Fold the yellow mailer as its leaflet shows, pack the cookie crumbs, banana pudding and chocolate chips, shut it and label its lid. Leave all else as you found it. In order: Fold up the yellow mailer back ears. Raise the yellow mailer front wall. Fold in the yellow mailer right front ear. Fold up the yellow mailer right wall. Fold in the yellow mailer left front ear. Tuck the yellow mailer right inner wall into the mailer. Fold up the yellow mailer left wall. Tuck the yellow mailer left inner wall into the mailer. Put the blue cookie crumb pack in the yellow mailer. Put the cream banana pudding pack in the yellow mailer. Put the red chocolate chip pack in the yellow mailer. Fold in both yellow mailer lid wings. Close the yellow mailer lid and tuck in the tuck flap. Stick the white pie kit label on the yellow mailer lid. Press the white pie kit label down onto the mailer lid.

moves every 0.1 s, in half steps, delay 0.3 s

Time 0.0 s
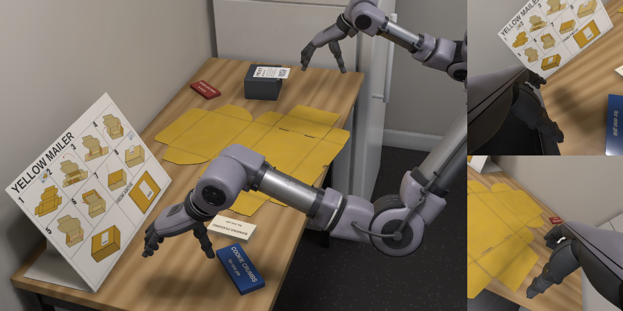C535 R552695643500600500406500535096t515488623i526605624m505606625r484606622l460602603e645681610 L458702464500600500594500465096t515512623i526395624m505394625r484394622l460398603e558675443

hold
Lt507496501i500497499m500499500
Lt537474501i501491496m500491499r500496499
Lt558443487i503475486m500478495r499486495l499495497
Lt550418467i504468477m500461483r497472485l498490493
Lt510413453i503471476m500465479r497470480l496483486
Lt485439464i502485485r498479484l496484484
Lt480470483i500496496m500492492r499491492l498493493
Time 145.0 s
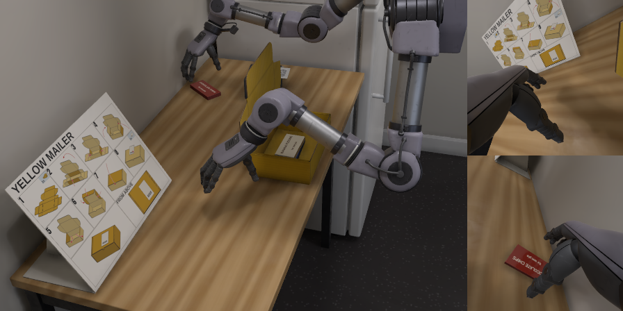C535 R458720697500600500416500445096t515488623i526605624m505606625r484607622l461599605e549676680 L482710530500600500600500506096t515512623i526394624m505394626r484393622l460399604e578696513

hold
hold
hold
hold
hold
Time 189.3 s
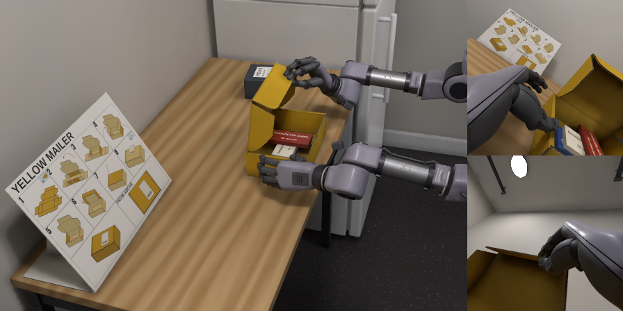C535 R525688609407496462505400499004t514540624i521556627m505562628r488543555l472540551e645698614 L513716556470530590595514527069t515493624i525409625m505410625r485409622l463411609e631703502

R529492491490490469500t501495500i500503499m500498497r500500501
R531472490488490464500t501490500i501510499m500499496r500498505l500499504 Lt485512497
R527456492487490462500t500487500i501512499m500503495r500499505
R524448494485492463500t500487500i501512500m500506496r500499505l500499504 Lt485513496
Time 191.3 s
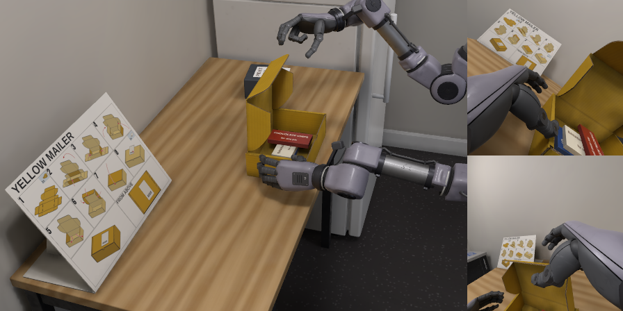C535 R528663614452553430413461530064t515507624i524587626m505587625r489540566l473538559e631694608 L513716556470530590595514527072t515496622i525409625m505410625r485409622l463411609e631703503

R475522513484498465500
R480528509485498467500
R487522506488498474500
R495512502494500487500
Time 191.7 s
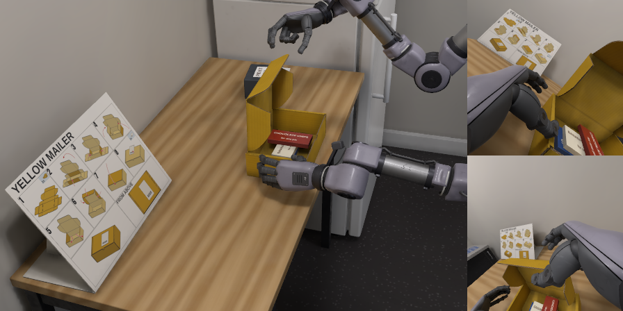C535 R522665617467554423406487531064t515507624i524587626m505587625r489540566l473538559e622688614 L513716556470530590595514527072t515496622i525409625m505410625r485409622l463411609e631703503

hold
hold
R504502498500500500500
R494506501498500495500
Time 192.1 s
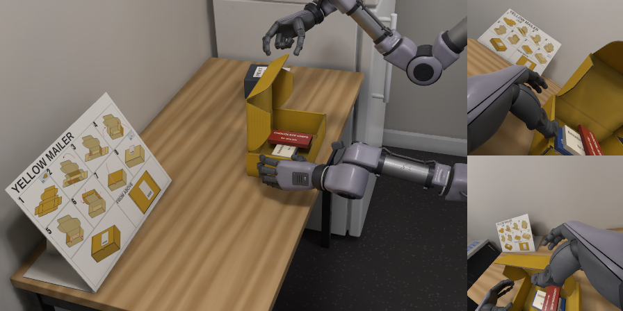C535 R520667617474553419405500531064t515507624i524587626m505587625r489540566l473538559e619685616 L513716556470530590595514527072t515496622i525409625m505410625r485409622l463411609e631703503

R478512505495502485500
R465514509492502477500 Lt488509497
R462516508491504475500
R480518505493504479500
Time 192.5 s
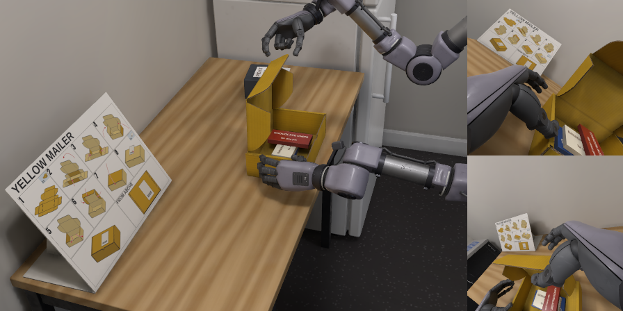C535 R517669618477553418405507532064t515507624i524587626m505587625r489540566l473538559e617683616 L513716556470530590595514527072t515496622i525409625m505410625r485409622l463411609e631703503

R513524494 Lt488509498
R535532486
R539538485t499501500
R532540488
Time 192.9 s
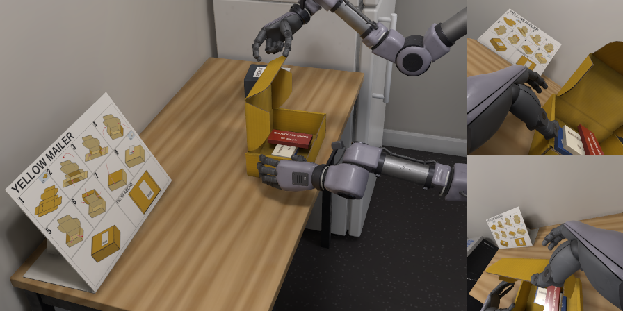C535 R515673619481552416408519533065t516507624i524587626m505587625r489540566l473538559e612679617 L512716556470530590595514527073t515497622i525409625m505410625r485409622l463411609e631703503

R525542491t498501500
R517542494
R511542495
R507540497
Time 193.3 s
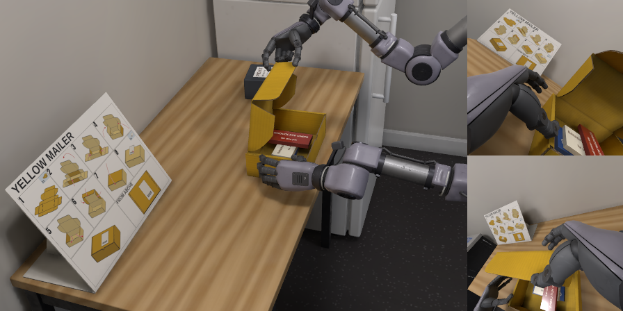C535 R520679617481552417408519533064t516507624i524587626m505587625r489540566l473538559e619685614 L513716556470530590595514527072t515497622i525409625m505410625r485409622l463411609e631703503

R502534499
R500524500
Rt498501500
R504506498
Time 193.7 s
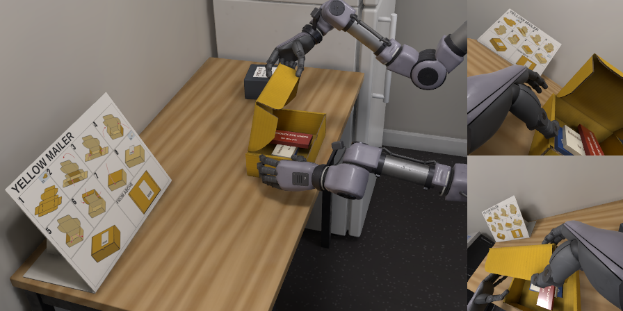C535 R521687616481552416407519533065t516507624i524587626m505587625r489540566l473538559e622688614 L513716556470530590595514527072t515497622i525409625m505410625r485409622l463411609e631703503

hold
hold
Rt497501501
R509510496500500496500
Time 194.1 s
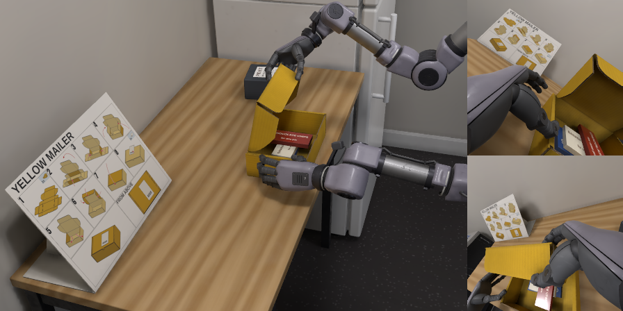C535 R521688616481552416408519533065t516507624i524587626m505587625r489540566l473538559e622688613 L513716556470530590595514527072t515497622i525409625m505410625r485409622l463411609e631703503

R521522493498500486500
R532532488499500487500t497502500 L509508496
R539536485503500503500t499500500i500499500m500498500 L508494499
R543542483508500518500t501513500i499493500m500491499r500500498l500500499 L509482496
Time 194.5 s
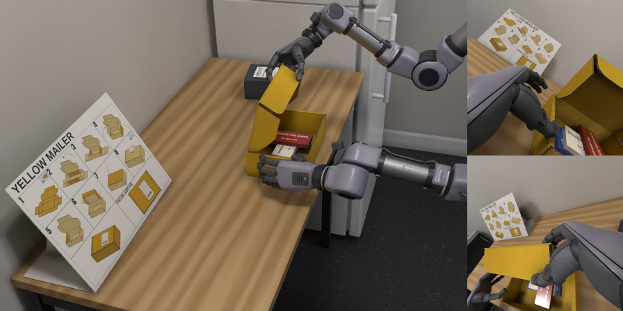C535 R523690616484552416409525533066t515506625i524587626m505587625r489540566l473538559e623688613 L513716556470530590595514527072t515497622i525409625m505410625r485409622l463411609e631703503

R543546483511500528500t503529497i499486499m500483497r500500497l500500497 L507472497t492507498
R535546486511500530500t505543492i499481498m500478496 L505470487t497505498
R528546489511500528500t503532494i499489499m500482497r500500497 L501478469t506497502
R525550491509500525500t502513497i501500500m500487498r500500497l500500498 L505484447t510492504
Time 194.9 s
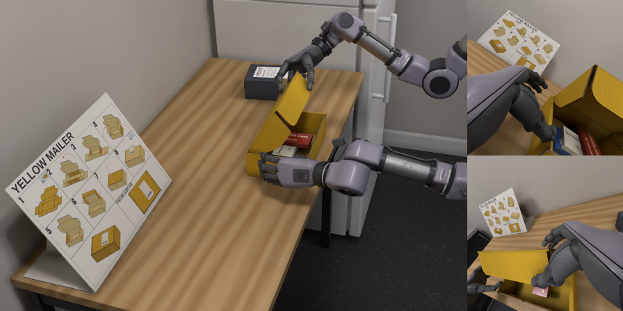C535 R530697613478554419407512534058t514510625i523579625m505586625r489540564l473538558e633695608 L514713556470531590595514527080t504504620i525409625m505410625r485409622l463411609e632703503

R524552494508500523500t501494501i501509501m500494500l500500498 L510478434t509492504
R522554495509500525500t501488502i501511501m500499501r500500497l500500498 L514472428
R519552494510498526500t502488501i501509500m500502501l500501498 L513472426
R514542496509500520500t502492500i501506500m500502501r500501497l500501498 L509478443
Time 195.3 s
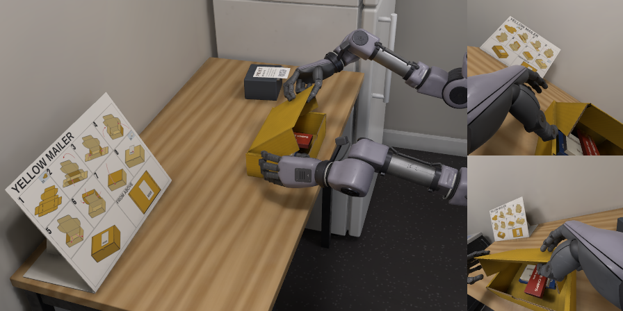C535 R534706611464554424407486534040t513522624i523575625m505580624r489540561l473538555e645700605 L515707545470532590595515526073t514498624i525409625m505410625r485409622l463411609e632704493

R507526497t502495500i500505500m500502501 L505488472
Rt502497500r500502500l500501499
Rt502499500i500503500m500501501r500501502l500500501
R498504501t502500500r500500503l500500502
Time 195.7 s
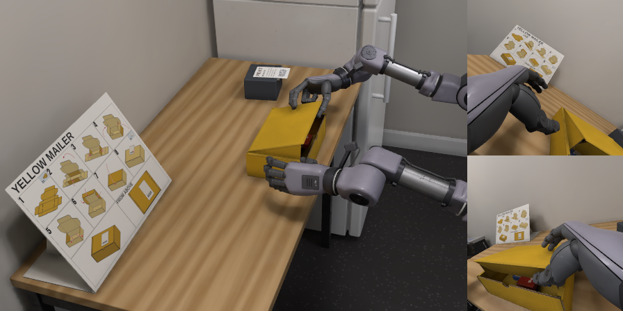C535 R537712611457552426410472532061t513507624i524583625m505584624r488541557l473539553e652702604 L517703535470532590595515526072t515497624i525409625m505410625r485409622l463411609e633702479

Rt502502500r500499503l500499503
Rt501506500i500499500m500498500
Rt501511501i500497500m500496500r500500499l500500499
R499504498t501516500i500495500m500494499r500501497
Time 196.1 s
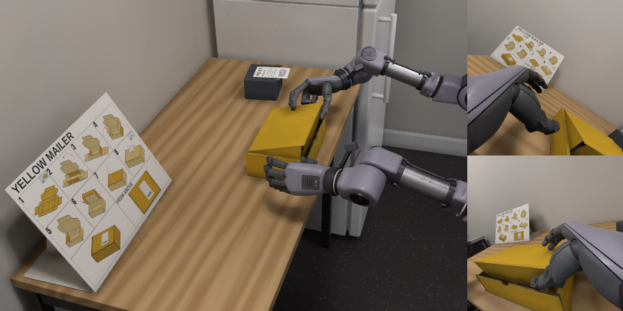C535 R536712611457552426410472532069t514501624i524585625m505586625r488541561l473538555e652702604 L516703535470531590595515526072t515497624i525409625m505410625r485409622l463411609e633702479

R506502495501500493500t502514500l500501498
R512502492501500488500t502510500i500499500m500495500r500501497l500501498
R517502490502500484500t502503500i500502500m500495500
R524504489503500481500t501499500i500503500m500494500
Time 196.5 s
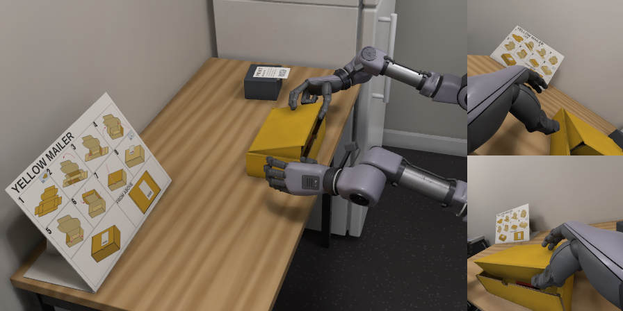C535 R537712611458553427409473532061t514508624i524581625m505588625r488542558l473539554e652702604 L516703535470531590595515526072t515497624i525409625m505410625r485409622l463411609e633702479

R526508488503500481500t501498500i500503500r500500501
R524510489503500481500t501499500i500503500m500494500r500499503l500500501
R522514490502500484500l500499502
R518516492502502486500t501506501i500499501m500492500
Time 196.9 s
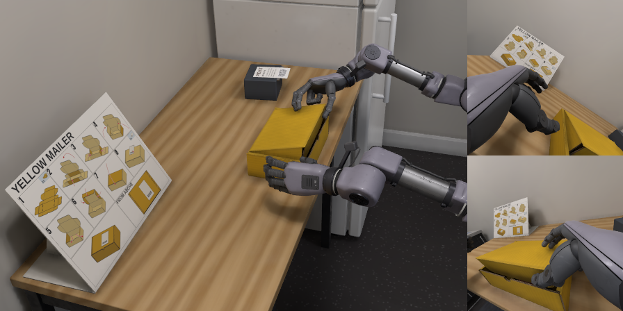C535 R541712609463559428407481532067t514505624i524584625m505591625r488542557l472539552e653702600 L516703535470531590595515526072t515497624i525409625m505410625r485409622l463411609e633702479

R515518493501500488500t500501500i500501500m500498500r500499506l500499505
R511516495500500491500m500497500l500499505
R505514498r500499505l500499505
R504512498501500497500i500501500
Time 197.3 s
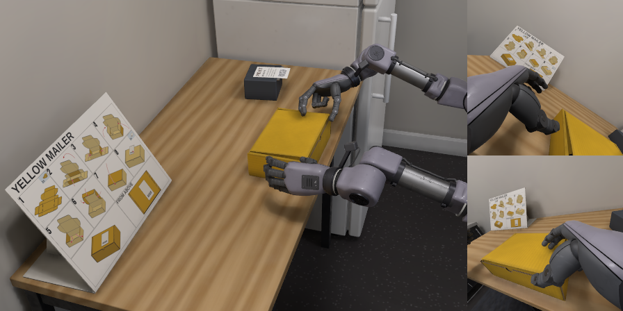C535 R545715607468563429406489533062t516508625i524585626m505587625r488541561l473538555e654702596 L516703535470531590595515526072t515497624i525409625m505410625r485409622l463411609e633702479

Rm500498500l500500501
hold
L502502499
hold
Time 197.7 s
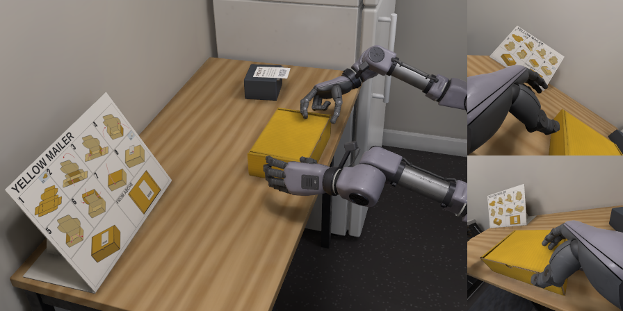C535 R545716607468564430406490533065t515507624i524587625m505587625r489540566l473538560e655702596 L516703535470531590595515526072t515497624i525409625m505410625r485409622l463411609e633702479

R503502503t500502500i500498500m500497501
R504472518504502500500t500506500i499494500m500494501
R503444540510502507500t500509500i499491500m500491500
R499446571516504517500t500505500i500495500m500495500
R498476589521504523500t500504500i500495500m500495500
R501498598523504527500t500503500i500496500m500495500
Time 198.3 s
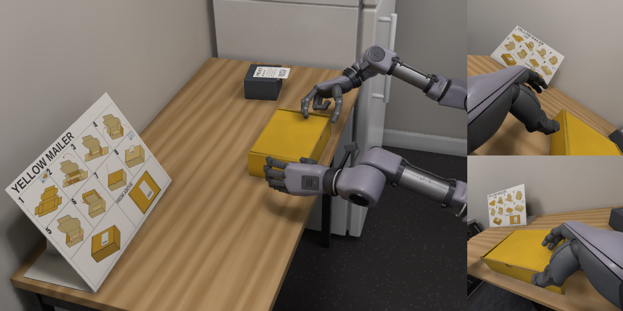C535 R546711611467565432407487533054t515512624i524581625m505582626r489540566l473538560e655702599 L517703535470532590595515526072t515497624i525409625m505410625r485409622l463411609e633702479

R501508600523504527500t500504500
R501510600523506527500
R501510600523506527500t500513498i499493499m500493498r500500498l500500498
R501512598522506525500t499500500i500499500m500499500r500500501l500500499
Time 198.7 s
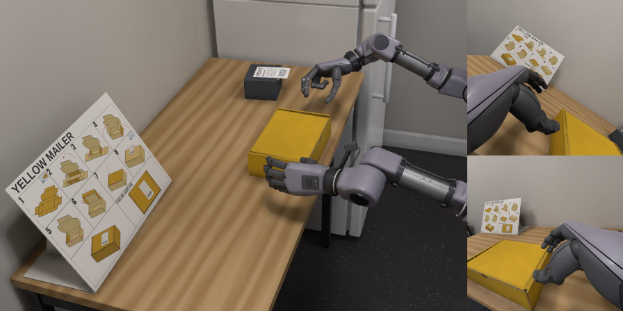C535 R545708631453568444412465531044t515516624i523575625m505576625r489540566l473538560e661701617 L516703535470531590595515526072t515497624i525409625m505410625r485409622l463411609e633702479

R499512599523506527500t500498500i500502500m500502500r500500501l500500501
R500510592522506525500t500495501l500500501
R501510585521506521500i500502500
R501510576520504520500
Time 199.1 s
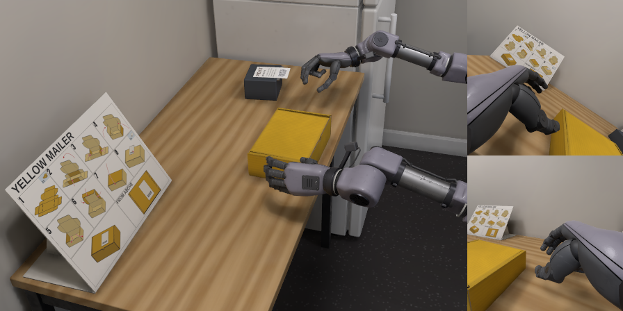C535 R544710652438566457422444527038t515520624i523573625m505573625r489540566l473537559e667696634 L516703535470531590595515526072t515497624i525409625m505410625r485409622l463411609e633702479

R499508566516504517500
R495508562514504516500
R488510560514502516500
R469514558514502516500
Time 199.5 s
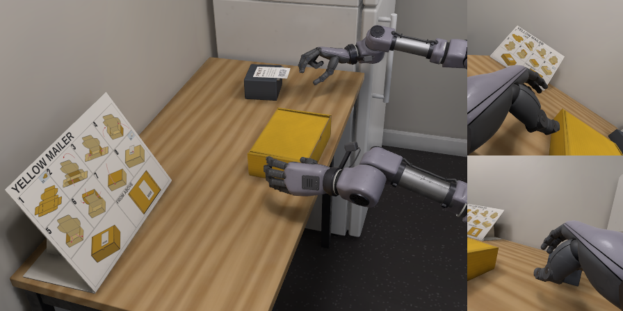C535 R544712668429562467430431521042t515519625i523575625m505576625r489540566l473538560e667690645 L516703535470531590595515526072t515497624i525409625m505410625r485409622l463411609e633702479

R459516549512502512500
R470510527
hold
R502504499
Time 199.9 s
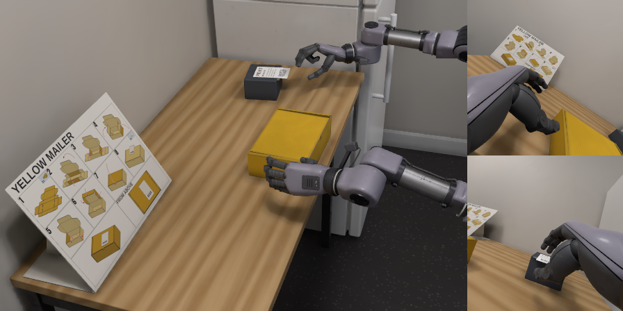C535 R540714680422557475439422516042t515519625i523575625m505576625r489540566l473538560e656685651 L517703535470531590595515526072t515497624i525409625m505410625r485409622l463411609e633702479

hold
R496502500t500503500i500498500m500498500
R485504505t500506500i500495500m500496500
R474508510500498500500m500496500
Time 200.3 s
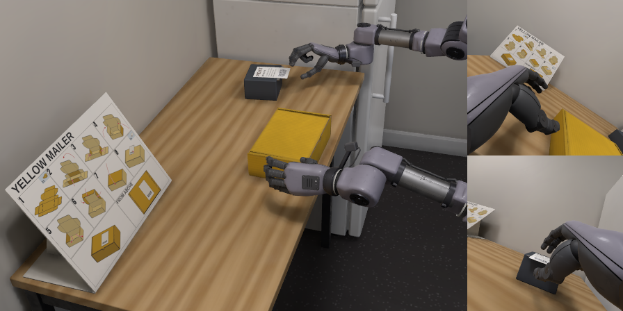C535 R537715683421556476440421515042t515519625i523575625m505576625r489540566l473538560e654684651 L517703535470531590595515526072t515497624i525409625m505410625r485409622l463411609e633702479

R468508512t500505500i500495500m500496500
R467508510500498500500t500504500i500495500m500496500
R468510508t500504500i500495500m500496500
R470508507t500504500i500495500m500496500
